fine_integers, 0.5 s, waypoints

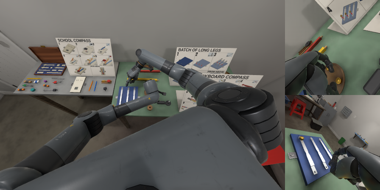R 569 -141 65, -3 15 -99, -15 98 15, 0, tips 35 77 94, 30 110 120, 6 40 65, -13 38 59. L 420 -251 34, -10 9 -99, -77 62 13, 12, tips 17 -26 107, 26 -66 109, 6 -44 75, -13 -40 67. Base. Head -24 61. Camera 110 -26 695, 44 -19 -88, -40 -92 0
56943,-14144,6468,2429,-31086,-2419,0,3500,7720,9413,2955,11025,12034,560,4021,6492,-1303,3777,5949,42045,-25066,3412,13324,-27846,-1902,1214,1713,-2627,10731,2571,-6610,10887,560,-4371,7455,-1310,-4024,6678,0,0,0,-4130,10727

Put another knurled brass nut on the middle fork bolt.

56891,-14145,6529,2428,-31092,-2417,0,3496,7704,9428,3046,11022,12033,560,3957,6497,-1278,3781,5938,41788,-24977,509,13312,-27875,-1844,1256,1716,-2631,10731,2600,-6556,10886,560,-4384,7407,-1329,-4017,6615,1,0,-1,-4123,10725
